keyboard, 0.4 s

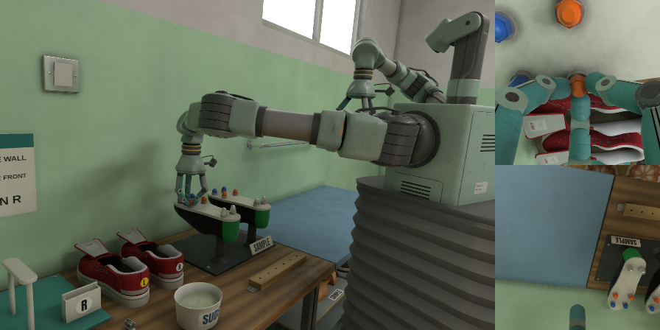R 372 40 1130, 0 100 0, -86 0 -51, 142, tips 0 -82 147, 71 41 147, -71 41 147. L -164 303 1018, 0 100 0, 97 0 -25, 11, tips 0 16 146, 8 -10 146, -11 -3 146. Base. Camera 483, 1 17 99, 100 -6 0

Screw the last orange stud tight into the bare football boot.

L> d1 e17 x11 index 1 2 -1 middle 1 -2 0
